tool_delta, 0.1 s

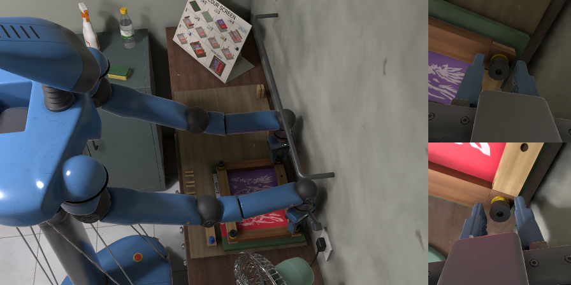R 289 1468 822, 0 100 0, 79 0 61, 38. L 250 1468 1126, -1 100 0, 95 1 30, 38. Base. Camera 1547, 0 77 63, 100 0 0

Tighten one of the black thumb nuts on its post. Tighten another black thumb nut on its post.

R500500500 L501499499 B500500500
